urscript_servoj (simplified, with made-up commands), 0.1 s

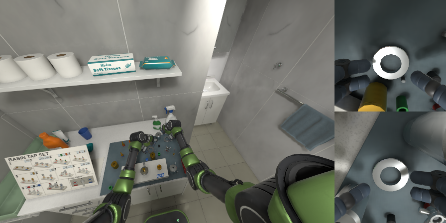R joints -6 23 72 23 -61 142, 660 -123 954, 0 -1 -100, -78 -63 0, 49, tips 0 -34 130, 12 32 131, -12 32 131. L joints -15 16 81 29 -69 132, 583 31 953, -1 0 -100, 50 -87 -1, 50, tips 0 35 132, 12 -32 132, -12 -33 132. Torso joints 781. Base. Camera 116 -16 1792, 71 -14 -69, -19 -98 0
right: servoj([-0.1069, 0.3955, 1.2493, 0.3990, -1.0618, 2.4762])
right: rq_move(156)
right: set_thumb([0.000, -0.034, 0.130])
right: set_index([0.012, 0.032, 0.131])
right: set_middle([-0.012, 0.032, 0.131])
left: servoj([-0.2687, 0.2777, 1.4163, 0.5034, -1.2068, 2.3016])
left: rq_move(154)
left: set_thumb([0.000, 0.035, 0.132])
left: set_index([0.012, -0.032, 0.132])
left: set_middle([-0.012, -0.033, 0.132])
set_torso([0.781])
set_base([0.000, 0.000, 0.0000])

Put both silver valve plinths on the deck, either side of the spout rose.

right: servoj([-0.1046, 0.4024, 1.1808, 0.4191, -1.0091, 2.4584])
right: set_thumb([0.000, -0.033, 0.130])
right: set_index([0.012, 0.032, 0.132])
right: set_middle([-0.012, 0.032, 0.132])
left: servoj([-0.2747, 0.2760, 1.3600, 0.5047, -1.1478, 2.2727])
left: rq_move(155)
left: set_thumb([0.000, 0.034, 0.130])
left: set_index([0.012, -0.032, 0.131])
left: set_middle([-0.012, -0.033, 0.131])
set_base([0.000, 0.000, -0.0001])
